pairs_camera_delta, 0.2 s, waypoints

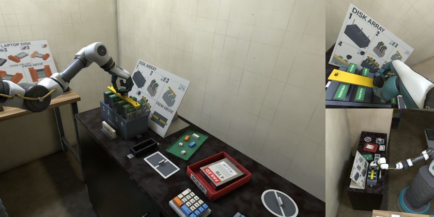R -199 -90 1051, -6 87 49, 91 -15 38, 28, tips 16 26 124, 24 68 126, 7 70 126, -10 40 61, -21 40 55. Base. Camera 638, 6 -87 -48

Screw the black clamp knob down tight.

position x=+0 y=+1 z=+0 rotation rx=-1.8 ry=+20.4 rz=+11.1 grip=-15 thumb thumb_x=+0 thumb_y=+8 thumb_z=-2 index index_x=-1 index_y=-6 index_z=-2 middle middle_x=-1 middle_y=-9 middle_z=-3 ring ring_x=+0 ring_y=+1 ring_z=-3 little little_x=+0 little_y=+0 little_z=-2 | base forward=+0 left=+0 turn_left=+0.0
